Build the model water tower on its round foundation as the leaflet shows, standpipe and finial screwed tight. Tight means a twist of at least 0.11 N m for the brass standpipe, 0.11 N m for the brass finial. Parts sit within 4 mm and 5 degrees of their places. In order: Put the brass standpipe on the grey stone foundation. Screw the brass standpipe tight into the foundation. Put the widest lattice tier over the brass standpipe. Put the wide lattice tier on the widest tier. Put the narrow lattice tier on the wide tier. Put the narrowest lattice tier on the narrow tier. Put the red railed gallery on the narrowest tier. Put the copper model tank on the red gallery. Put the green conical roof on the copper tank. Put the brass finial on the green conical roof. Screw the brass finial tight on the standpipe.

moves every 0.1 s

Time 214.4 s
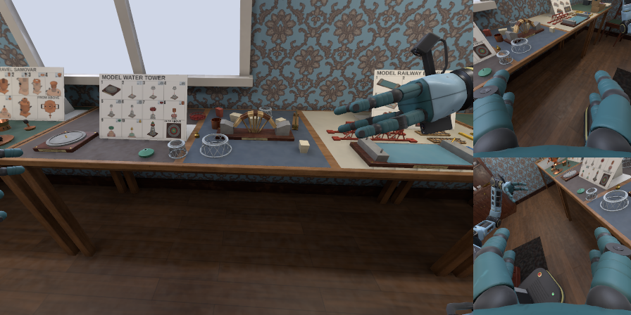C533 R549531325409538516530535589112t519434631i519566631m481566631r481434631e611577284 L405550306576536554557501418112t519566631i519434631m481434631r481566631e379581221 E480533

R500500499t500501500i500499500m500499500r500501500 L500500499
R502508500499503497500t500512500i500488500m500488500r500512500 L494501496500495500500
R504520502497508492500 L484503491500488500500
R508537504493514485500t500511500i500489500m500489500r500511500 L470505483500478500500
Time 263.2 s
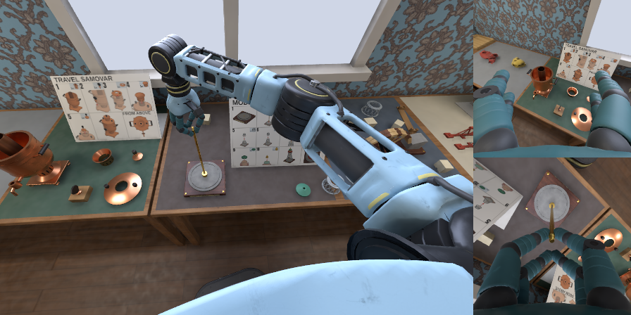C554 R463606353500600500419500442002t518491630i519509631m481505630r481494630e530557316 L349553288456538581588500548112t519566631i519434631m481434631r481566631e390588195 E482554

R514500503500575500500
R514499501500575500500
R514499498500576500500
R514499495500575500500
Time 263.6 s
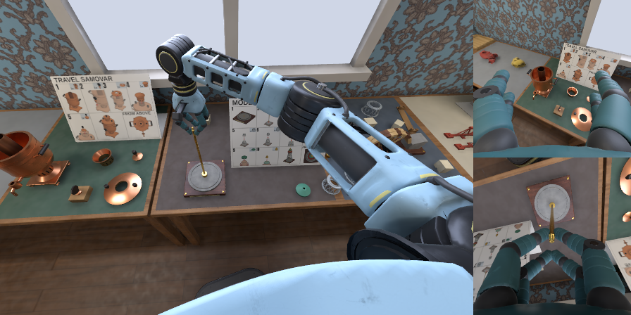C554 R467606354500600500403500526002t518491630i519509631m481505630r481494630e534559317 L349553288456538581588500548112t519566631i519434631m481434631r481566631e390589194 E482554

R513500493500575501500
R511500491500575501500e512509502
R509499489500576500500e510507501
R507499487499576500500e507508500
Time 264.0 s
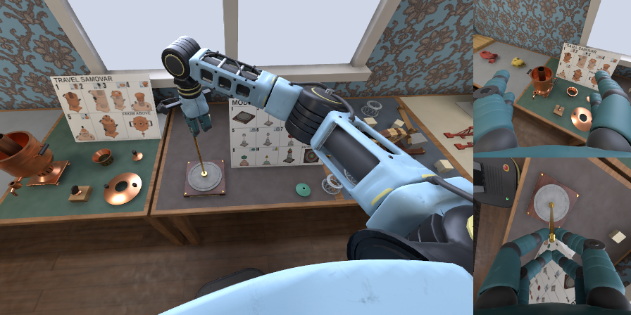C554 R470606351500600501459499591002t518491630i519509631m481505630r481494630e538562318 L349553288456538581588500548112t519566631i519434631m481434631r481566631e390589195 E482554

R504500487499576500500e504509499
R501500487500575501500i500475486e501509499
R498499487500575500500
R496499488500575500500
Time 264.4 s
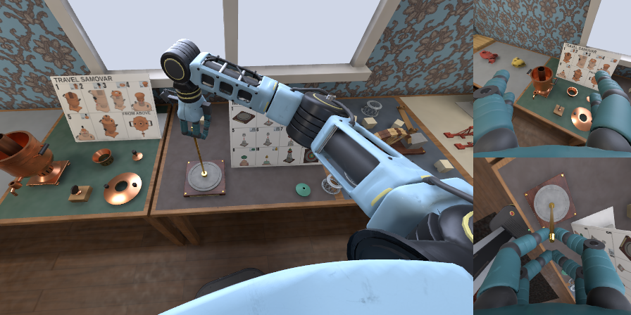C554 R470606347500600500544500590002t518491630i519509631m481505630r481494630e540565318 L349553288456538581588500548112t519566631i519434631m481434631r481566631e390588195 E482554

R493500490500576500500
R492500492500576501500
R490499494500576501500e487505495
R492500496500562500500t500507497i500487494m500489494r500511494
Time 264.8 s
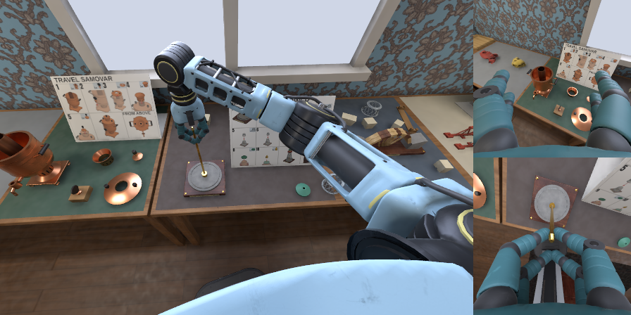C554 R467606345500600500597500523002t518491630i519509631m481505630r481494630e536569316 L349553289456538581588500548112t519566631i519434631m481434631r481566631e390589195 E482554

R496500498500537500500t500501500i500499500m500501500r500501500
R501499499500502500500t500498500i500502500m500502500r500498500
R507499500500467500500t500496500i500504500m500504500r500496500
R511500502500443500500t500493500i500506500m500508500r500492500
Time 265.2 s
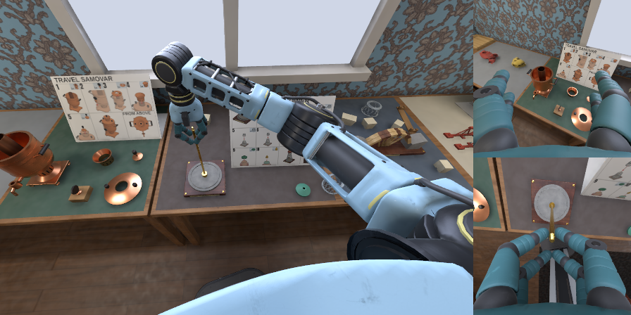C554 R467606345500600500597500525008t518488631i519512631m481508631r481491631e536569316 L349553289456538581588500548112t519566631i519434631m481434631r481566631e390589195 E482554

R512500505500430500500t500493500i500506499m500508500
R511499507500426500500t500497500i500504499r500494500
R509499509500425500500e509489504
R507499509500425500500m500502500r500498500e505488504
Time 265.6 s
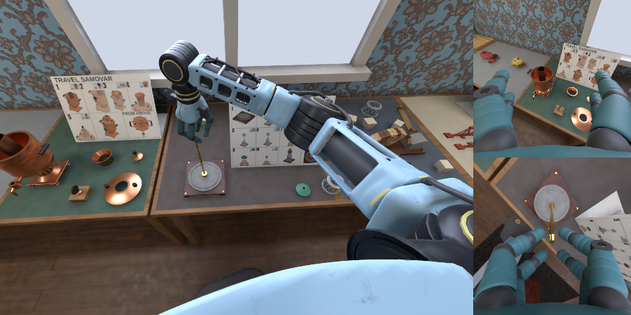C554 R470606347500600500545500590017t518483631i519516631m481515631r481485631e539567317 L349553288456538581588500548112t519566631i519434631m481434631r481566631e390589195 E482554

R505499511500425500500t500501500e501488503
R502499511500425500500e497488502
R499499511500424500500
R497499510500424500500
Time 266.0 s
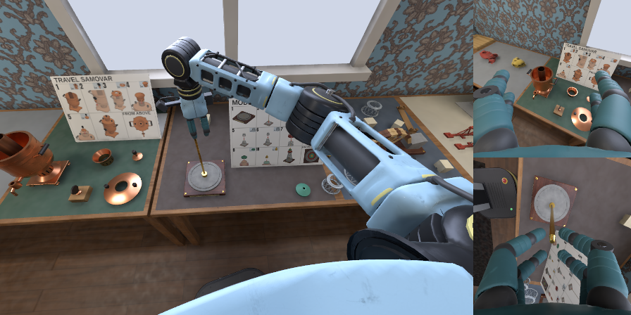C554 R470606351500600500459500591016t518484631i519516630m481516631r481484631e539563318 L349553288456538581588500548112t519566631i519434631m481434631r481566631e390588195 E482554

R495499509500425500500
R493499507500425500500
R491499505500425500500
R490500502500425500500
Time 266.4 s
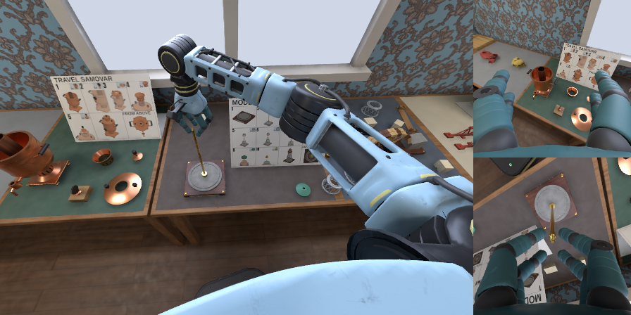C554 R467606354500600500404500526016t518484631i519516630m481516631r481484631e535560317 L349553288456538581588500548112t519566631i519434631m481434631r481566631e390588195 E482554

R489499500501425500500e486491496
R489499497501424500500e486490497
R490499495500424500500
R492499493500425500500
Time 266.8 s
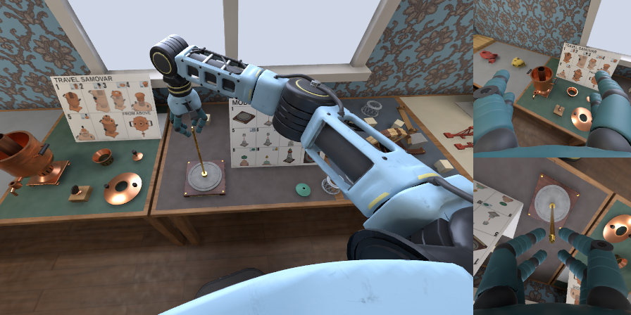C554 R463606353500600500419500442016t518484631i519516630m481516631r481484631e531557316 L349553288456538581588500548112t519566631i519434631m481434631r481566631e390589195 E482554

R494499490500425500500
R496500489500425500500
R498500488500425500500
R500500487500425500500e504497502
